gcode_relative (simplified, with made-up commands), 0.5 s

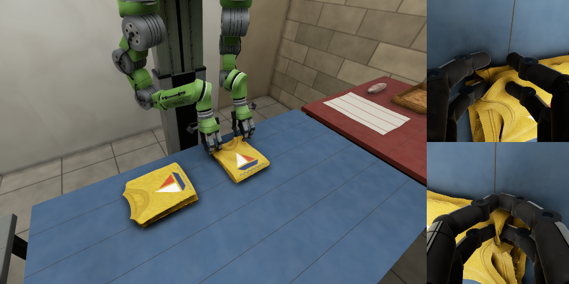R 377 -77 37, 37 2 -93, -93 -5 -37, 0, tips 18 -4 147, 18 5 148, -18 8 145, -18 -8 145. L 368 97 37, 37 2 -93, 93 4 37, 16, tips 18 16 146, 18 -16 147, -18 -17 147, -18 17 147. Base. Camera 872 -390 612, -63 40 -67, 52 86 2

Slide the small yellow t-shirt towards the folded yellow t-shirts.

T2 G91 G1 X0.0 Y0.0 Z0.0 A0.0 B0.0 C0.0 S30.5
T2 M100 (thumb) -0.6 7.6 0.4
T2 M100 (index) 0.0 -7.3 0.5
T2 M100 (middle) 0.0 -5.6 -0.1
T2 M100 (ring) 0.0 6.8 -0.1
